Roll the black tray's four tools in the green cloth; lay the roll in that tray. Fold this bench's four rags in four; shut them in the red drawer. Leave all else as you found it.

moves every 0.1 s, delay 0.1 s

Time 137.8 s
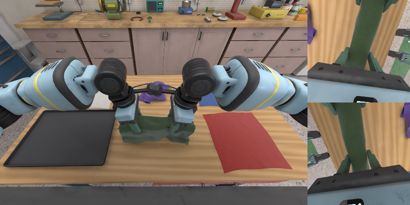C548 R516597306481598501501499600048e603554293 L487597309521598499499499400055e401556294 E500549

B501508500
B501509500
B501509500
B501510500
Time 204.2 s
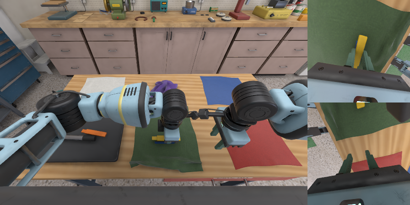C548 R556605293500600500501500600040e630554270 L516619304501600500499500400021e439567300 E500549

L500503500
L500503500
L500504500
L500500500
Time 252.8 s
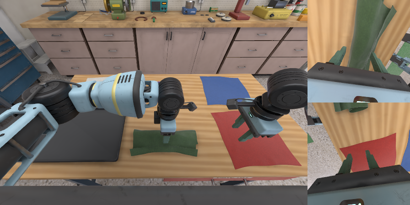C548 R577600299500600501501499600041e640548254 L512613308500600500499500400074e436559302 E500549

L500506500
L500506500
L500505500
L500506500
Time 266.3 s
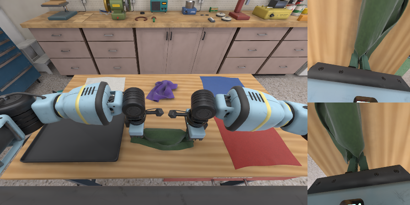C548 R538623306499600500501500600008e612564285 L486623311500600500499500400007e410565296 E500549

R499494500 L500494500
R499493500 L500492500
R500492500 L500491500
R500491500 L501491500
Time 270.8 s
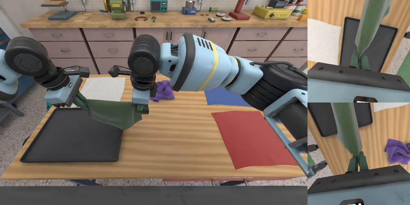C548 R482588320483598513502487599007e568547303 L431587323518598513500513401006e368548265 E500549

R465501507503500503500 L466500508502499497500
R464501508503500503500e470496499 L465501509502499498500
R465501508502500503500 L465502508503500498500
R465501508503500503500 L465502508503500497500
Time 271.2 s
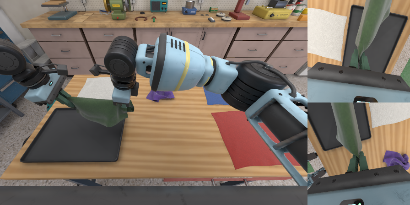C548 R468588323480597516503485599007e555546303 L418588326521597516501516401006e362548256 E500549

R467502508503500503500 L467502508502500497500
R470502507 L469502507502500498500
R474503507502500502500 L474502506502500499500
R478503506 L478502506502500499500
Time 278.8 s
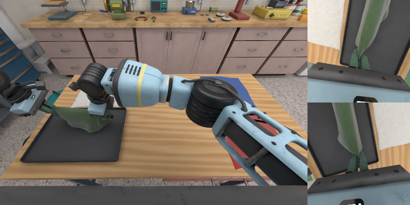C548 R446605323475596516503484599007e535555297 L396605326525596515502515401006e358551244 E500549

R500506489498500500500 L500505488498501500500
R500506489498500500500 L500505488498500500500
R500506489498499500500 L500506489498500500500
R500505489497499500500 L500506490497500500500
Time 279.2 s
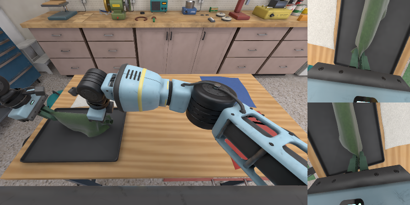C548 R446608318475596512502488599007e536557297 L396608320525596512501512401006e357550242 E500549

R500506490497500500500 L500505490497500499500
R500506490498500500500 L500505489498500499500
R500506489498500500500 L500506489498501500500
R500505489498500500500 L500505489497501500500
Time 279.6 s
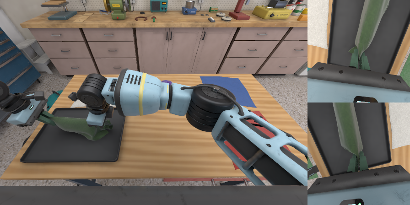C548 R446610314475596509502491600007e536559297 L396610317525596509500509400006e357550239 E500549

R500505490497499500500 L500505490497500500500
R500506490 L500506490498500500500
R500506490498500500500 L500506490498500500500
R500506491498500500500 L499506491498500500500
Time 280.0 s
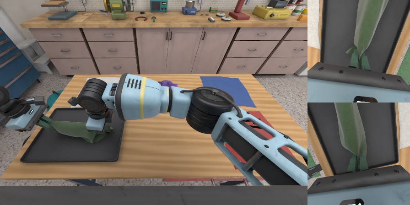C548 R446613309475597506501494600007e536561297 L396613312525597505500505400006e356550237 E500549

R500506492498500500500 L500506491498501500500
R500507492498500500500 L500507492498501500500
R500508492498500500500 L500507492498500500500
R500509492498500500500 L500508492498500500500
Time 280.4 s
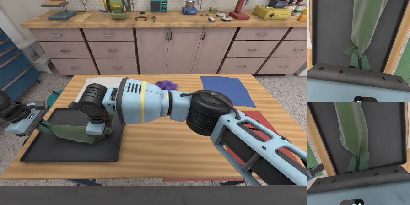C548 R446616306475597503501497600007e536564296 L396616309525597502500502400006e356550236 E500549

R500508493e501502500 L500508493
R500507493499499500500 L500507493499500500500
R500505495499499500500 L499505495499500500500
R500504496499500500500 L500504497499500500500
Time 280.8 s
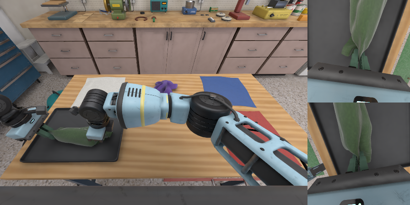C548 R446618303475597501500499600007e537565296 L396618306525597501499501400006e356550235 E500549

R500503498 L500503498
L500501499
hold
hold
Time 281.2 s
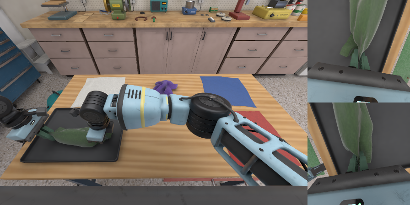C548 R446619302475597501501500600007e537565296 L396619305525597500499500400006e356550235 E500549

hold
R500501500500500500505 L500501500500500500505
R500502500500500500512 L500502500500500500513
R500503500 L500502500
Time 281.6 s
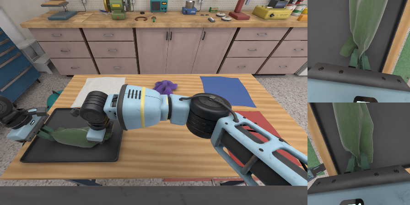C548 R446619302475597501501500600019e537566296 L396620305525597500500500400019e356550235 E500549

R500502500500500500511 L500502500500500500511
hold
R501500501500500500512 L499500500500500500512
R503498501 L497498500
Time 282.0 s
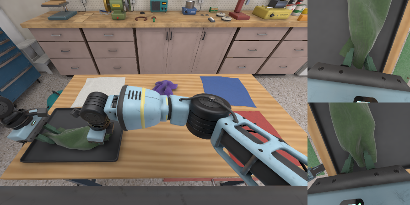C548 R446620302475597501501500600042e537566296 L396620305525597500500500400042e356550235 E500549

R505496500500500500503 L495496500500500500503
R507494500 L493495500
R507493500 L492493500
R507488500 L492488500
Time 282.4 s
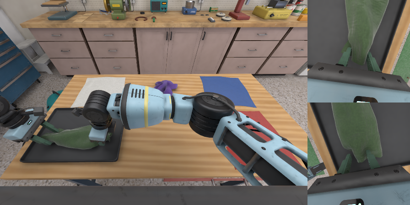C548 R448618302475597501501499600045e539565297 L393618305525597500500500400045e356549234 E500549

R508482500 L491483500
R510478500 L490478501
R510476499 L490477501
R511479500 L492479500
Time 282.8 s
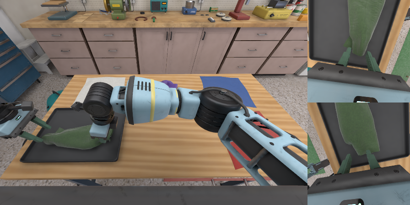C548 R453608302475597501501499600045e543561299 L389608305525597500500500400045e355547232 E500549

R513481501 L493481500
R518485501e517490506 L494483501
R524487502500500499500 L494486501500500501500
R531489503500500497500 L494487502500500503500
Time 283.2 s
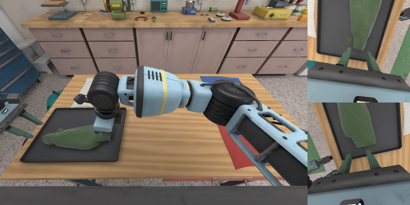C548 R462601303476597501501499600045e551557301 L386601305524597500499500400045e355545230 E500549

R536490504500500497497 L495487504500500504497
R541491506499500496500 L495488505499500504500
R544492507499500495500 L495489505500500504500
R544492507500500495500 L496490505500500505500
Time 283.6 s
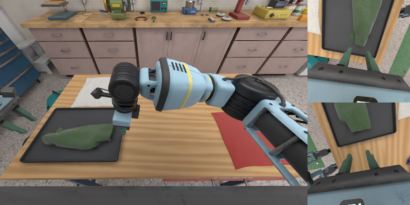C548 R477598305481598500501500600042e564555302 L384596307519598500500500400042e355545232 E500549

R543493507500500495500e534491499 L496491504500500505500
R541494507500500495500 L496493504500500504500
R536495506500500496500 L497494504500500504497
R529497504499500496497 L498496504500500503500
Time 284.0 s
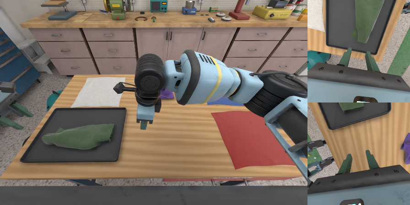C548 R495596308487599501501499600042e578552302 L383593309513599500500500400040e356546235 E500549

R522498504499500497497 L498496503500500503500
R512499502
hold
R500500500
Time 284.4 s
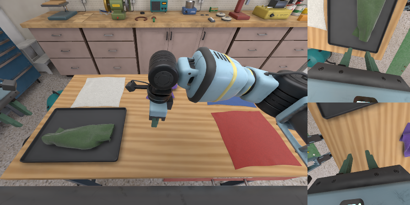C548 R501595309490599500501500600039e583552301 L382592310510600500500500400039e356546236 E500549

hold
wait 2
R497503500500500503505
R493506500500500506513
R491509501500500509500
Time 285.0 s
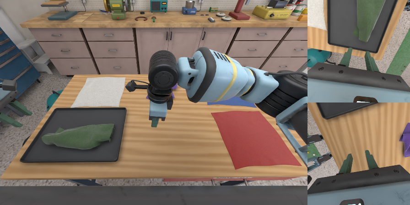C548 R500596309487599500501500600047e583554300 L382592310510600500500500400039e356546236 E500549

R489511501501500511510
R487513501501500513500
R485514501500500515511
R484515502500500516500
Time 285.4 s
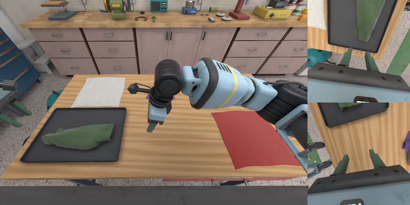C548 R494601309467594500501500600073e587562298 L382592310510599500500500400039e356546236 E500549

R484515502501500516511
R483515501501500517500
R483515501500500517510
R484515501500500516500
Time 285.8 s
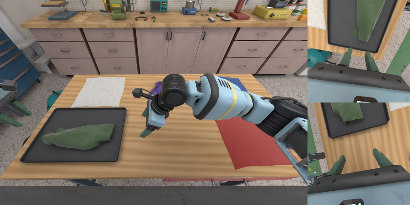C548 R487607310448585501501500600091e591573293 L382592310510599500500500400039e356546236 E500549

R486514501500500515507
R487512501500500514500
R489510501500500512504
R491508500501500509500
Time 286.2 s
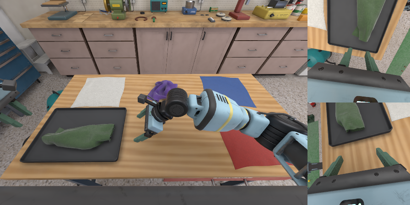C548 R481612310430572500501500600105e593583288 L382592310510600500500500400039e356546236 E500549

R494505500501500506500
R497502500500500504500
hold
R500501500500500500500
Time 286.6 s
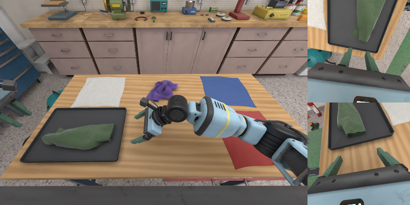C548 R479614310425566501501500600105e594585286 L382592310510600500500500400039e356546236 E500549

hold
R501500500500500499495 L501501501
R504497500500500497500 L502504503500500501500
R509494500500500495489 L503508505500500502500
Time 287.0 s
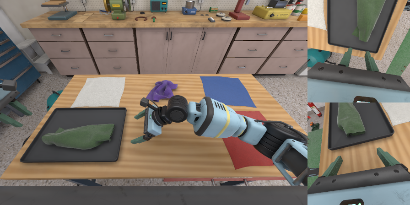C548 R479614310425567501501500600100e594585286 L382593310510600500500500400039e356546237 E500549

R513490499500500493500 L505512507500500502500
R516488499500500491491 L507514509500500503496
R519487499500500490500e506478508 L507516510500500504500
R520487498499500489492 L507517510500501504497
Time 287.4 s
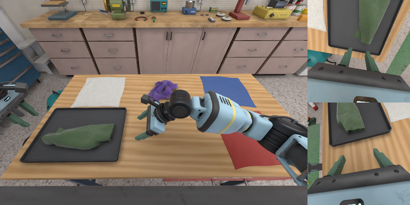C548 R486609310435576501501499600083e596578289 L385599314505600500500500400035e357549241 E500549

R522486498499500488500 L507518509500500503500
R522486498499500488494 L507517508500500503500
R520486498500500489500 L507515507
R519487497500500490496 L506513505
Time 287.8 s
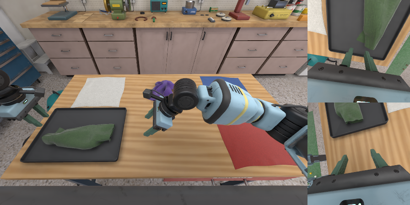C548 R495604309447585501501500600069e598569292 L388605317501600500499500400034e359552246 E500549

R519487497500500490500 L505513502
R520487497500500490497 L505512501
R520487496500500490500 L505511501
R518488495499500490500 L504510501
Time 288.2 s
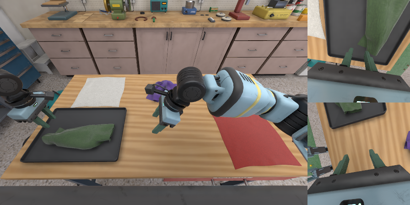C548 R504598308462593501501499600062e600562293 L390611318501600500499500400034e360554248 E500549

R514491496499500492500 L503508501
R510493497500500494500 L502505501
R506496498
R502499499500500499497 L500501500
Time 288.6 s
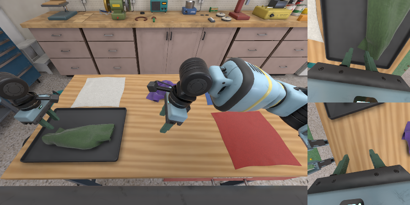C548 R509595306471596501501499600062e600558294 L391614319501600500499500400034e360555248 E500549

R500501500499500500497
L500500500
hold
R500500500
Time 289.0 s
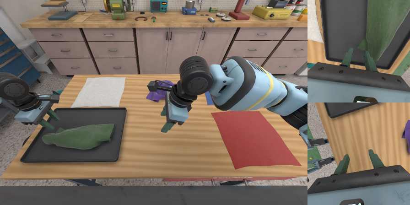C548 R509595306471596500501500600059e600558294 L391614319501600500499500400034e360555248 E500549

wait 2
L501504500
L501509500
L501513500
L502514500
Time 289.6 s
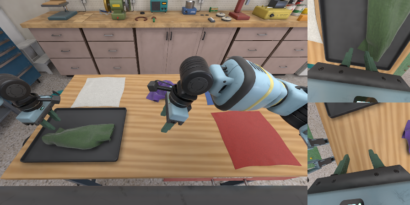C548 R509595306471596500501500600059e600558294 L391617319501600500499500400034e360556249 E500549

L502513499
L501511499
L501508497
L500505494
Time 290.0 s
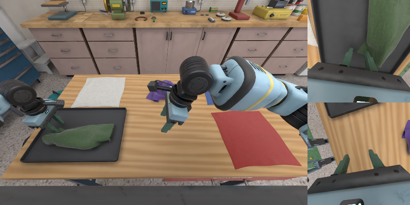C548 R509595306471596500501500600059e600558294 L392622318501600500499500400034e361557249 E500549

L500502492
L500501492
L500500492
L500500492
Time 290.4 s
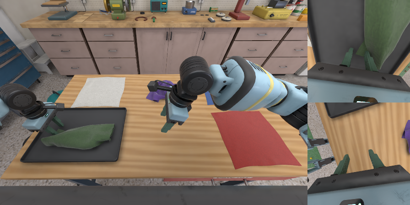C548 R509595306471596500501500600059e600558294 L392623315501600500499500400034e359557246 E500549

L500500494
L500500496
L500500498
L500500499
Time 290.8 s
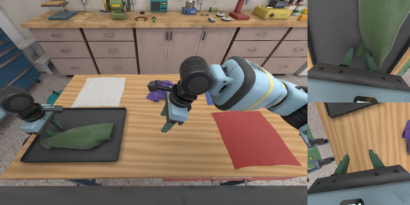C548 R509595306471596500501500600059e600558294 L392623313501600500499500400034e359556244 E500549

hold
hold
L500501500
L500502500
L500503500
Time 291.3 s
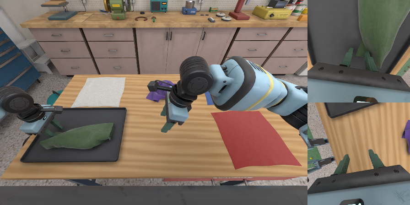C548 R509595306471596500501500600059e600558294 L392623313501600500499500400034e359556244 E500549

L500503500
L500503500
hold
L500503500500500500495
hold
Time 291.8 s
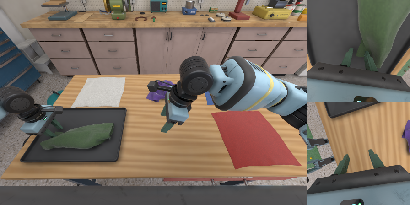C548 R509595306471596500501500600059e600558294 L392623313501600499499499400029e359556245 E500549

hold
hold
L500503500501500500494
hold
hold
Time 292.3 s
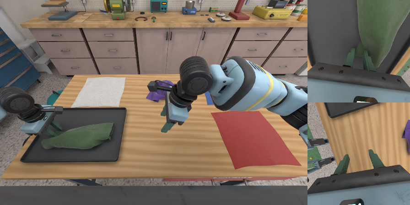C548 R509595306471596500501500600059e600558294 L392623313501600500499500400023e359556244 E500549

hold
L500503501500500501492
hold
L500503501501500500500
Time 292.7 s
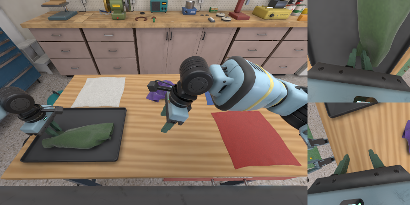C548 R509595306471596500501500600059e600558294 L392623313500600499499499400016e359556245 E500549

hold
L499502500500500500496
hold
L500503501
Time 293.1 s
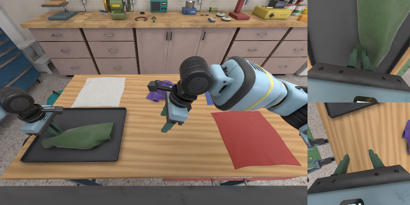C548 R509595306471596500501500600059e600558294 L392623313500600499499499400012e359556244 E500549

hold
L500503500501500500494
L500503500501500500494
L500503501500500500495
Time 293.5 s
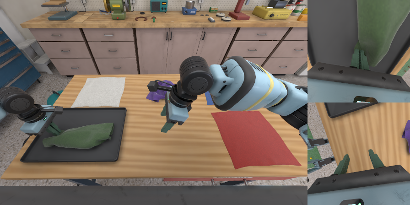C548 R509595306471596500501500600059e600558294 L392623313500600500499500400003e359556244 E500549

hold
hold
hold
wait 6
L499498501
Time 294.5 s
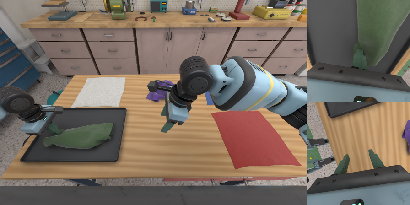C548 R509595306471596500501500600059e600558294 L392623313501600499499499400000e359556245 E500549

L499494501501500501500
L499490501
L500486500501500500510
L499482499500500500508
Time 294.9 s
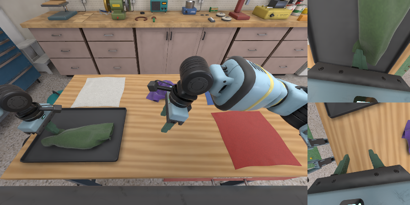C548 R509595306471596500501500600059e600558294 L392618313500600501499501400005e359555244 E500549

L497480498500500500521
L497479496
L497478494500500500520
L497483493
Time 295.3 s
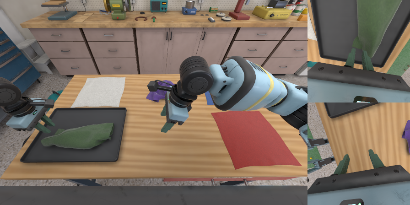C548 R509595306471596500501500600059e600558294 L391610311500600501499501400033e358552241 E500549

L498488491500500500511
L500493489
L502495487500500500506
L503498487
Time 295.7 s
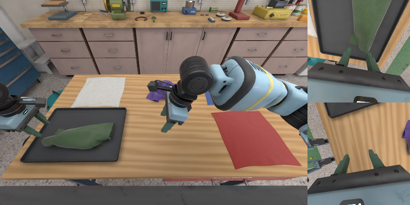C548 R509595306471596500501500600059e600558294 L391606306500600501499501400050e356549237 E500549

L502499488
L502500493
hold
L500500500
